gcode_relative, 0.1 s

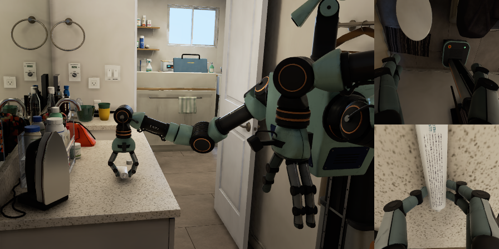R 558 -487 32, 0 0 -100, -100 1 0, 30, tips 0 -23 145, 12 24 147, -12 23 146. L 314 326 264, 0 0 -100, 0 -100 0, 126, tips 0 75 145, 12 -74 147, -12 -74 147. Camera 653 908 551, -23 -95 -22, -97 23 4

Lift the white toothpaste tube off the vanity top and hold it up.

T1 G91 G1 X0.0 Y0.2 Z7.1 A0.0 B0.0 C0.0 S14.6
